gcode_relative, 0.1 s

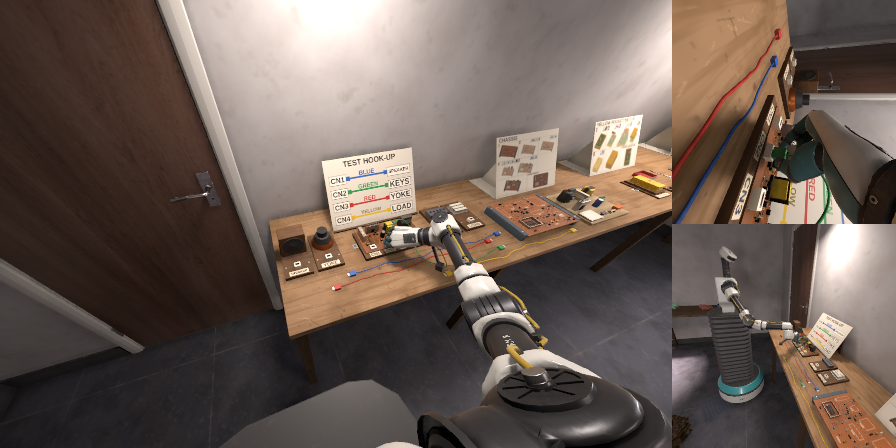R 563 -434 49, 73 -1 -68, 12 99 11, 3, tips 12 34 124, 15 61 125, 7 45 62, -10 43 56, -22 42 51. Base. Head -20 42. Camera 74 -31 695, 69 -25 -68, -34 -94 0

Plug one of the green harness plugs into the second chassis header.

G91 G1 X0.0 Y-0.1 Z1.2 A0.0 B0.0 C0.0 S0.0
M100 (thumb) -1.5 -5.9 2.4
M100 (index) -1.6 5.6 2.7
